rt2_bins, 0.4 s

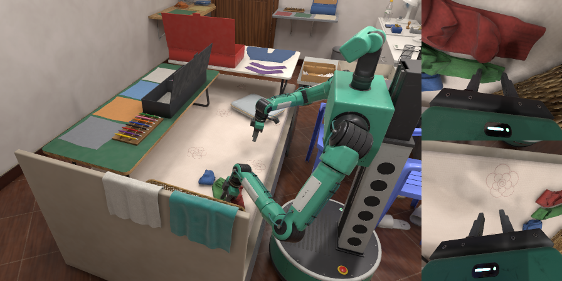R 483 -217 171, 16 5 -99, -22 97 1, 35. L 547 182 22, 37 17 -91, -43 90 0, 45. Base. Camera 264 1228 1150, 26 -78 -57, -95 -32 0

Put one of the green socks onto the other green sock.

0 128 128 128 128 128 128 174 128 128 125 128 128 128 151 128 128 128
